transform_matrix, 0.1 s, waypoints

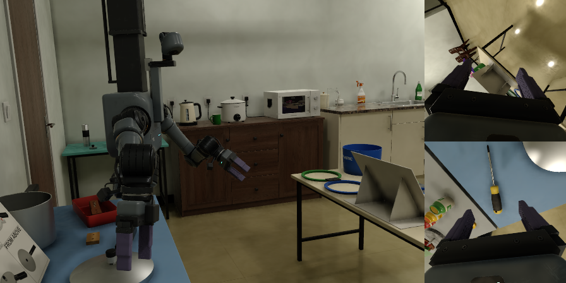R 221 -912 139, -4 -25 -97, 16 95 -26, 93. L 471 -6 76, 76 -26 -60, -21 77 -60, 94. Base. Camera 443 -1648 513, -6 98 -17, 100 6 -4
right matrix: -0.987 0.156 -0.045 0.221 0.162 0.954 -0.253 -0.912 0.003 -0.257 -0.966 0.139; gripper: 0.093
left matrix: -0.613 -0.215 0.760 0.471 -0.587 0.768 -0.256 -0.006 -0.529 -0.603 -0.597 0.076; gripper: 0.094
base: 0.000 0.000 0.000

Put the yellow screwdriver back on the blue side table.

right matrix: -0.987 0.160 -0.034 0.221 0.163 0.953 -0.255 -0.911 -0.008 -0.257 -0.966 0.140
left matrix: -0.613 -0.214 0.760 0.472 -0.587 0.768 -0.257 -0.005 -0.529 -0.603 -0.597 0.076
base: 0.000 0.000 0.001
